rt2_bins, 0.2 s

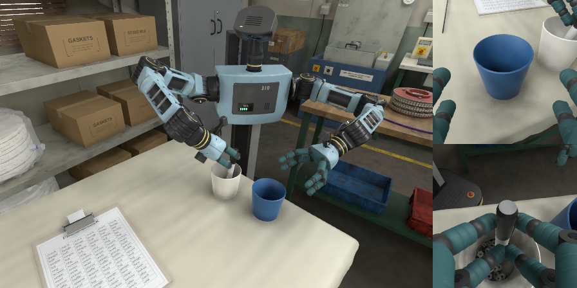R 475 -171 902, -25 65 -72, 87 48 13, 11, tips 18 -13 130, 19 14 130, -19 5 130, -19 -5 130. L 555 12 892, 25 -86 -44, -96 -28 0, 104, tips 19 60 131, 19 -60 131, -19 -60 131, -19 60 132. Camera 1084 -307 1355, -83 12 -54, 13 99 2

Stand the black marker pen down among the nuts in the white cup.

0 129 127 124 128 128 128 255 128 128 128 128 128 128 128 128 128 128 128 128 128 128 128 128 128 128 17 128 128 128 128 128 128 128 128 128 128 128 128
